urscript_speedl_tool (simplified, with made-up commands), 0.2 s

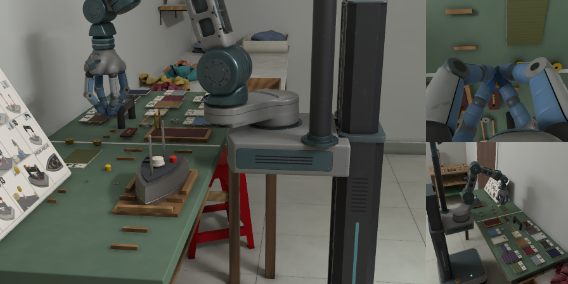R -295 370 1489, -1 100 1, -57 -1 82, 14, tips 0 -16 157, 18 0 158, 0 17 157, -19 0 158. Base. Camera 493, -1 31 95, 100 2 0

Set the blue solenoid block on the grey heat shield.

speedl(in_tool([0.071, -0.257, -0.073, 0.00, 0.01, -0.75]), a=5)
rq_move(255)
set_thumb([0.000, 0.000, 0.000])
set_index([0.000, 0.000, 0.000])
set_middle([0.000, 0.000, 0.000])
set_ring([0.000, 0.000, 0.000])
set_base([0.000, 0.000, 0.00])
